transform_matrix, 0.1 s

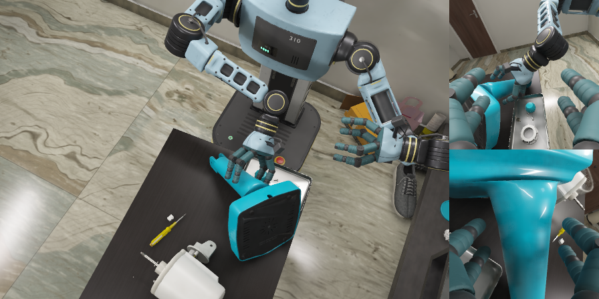R 558 99 112, 84 9 -53, 43 -70 56, 84, tips 19 -50 131, 19 50 131, -19 50 131, -19 -50 131. L 416 275 270, 16 -96 -22, -95 -10 -28, 83, tips 19 48 131, 19 -51 132, -19 -50 131, -19 50 131. Camera 1023 210 1157, -44 -17 -88, -46 89 5
right matrix: 0.323 0.430 0.843 0.558 0.704 -0.704 0.090 0.099 0.632 0.565 -0.531 0.112; gripper: 0.084; thumb: 0.019 -0.050 0.131; index: 0.019 0.050 0.131; middle: -0.019 0.050 0.131; ring: -0.019 -0.050 0.131
left matrix: -0.248 -0.955 0.162 0.416 -0.255 -0.097 -0.962 0.275 0.934 -0.280 -0.220 0.270; gripper: 0.083; thumb: 0.019 0.048 0.131; index: 0.019 -0.051 0.132; middle: -0.019 -0.050 0.131; ring: -0.019 0.050 0.131

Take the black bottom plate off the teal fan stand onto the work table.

right matrix: 0.318 0.431 0.844 0.592 0.704 -0.704 0.093 0.103 0.634 0.565 -0.528 0.091; thumb: 0.019 -0.049 0.131; middle: -0.019 0.051 0.131
left matrix: -0.249 -0.955 0.162 0.416 -0.255 -0.096 -0.962 0.275 0.934 -0.281 -0.220 0.270; gripper: 0.064; thumb: 0.019 0.038 0.131; index: 0.019 -0.040 0.132; middle: -0.019 -0.038 0.131; ring: -0.019 0.039 0.131
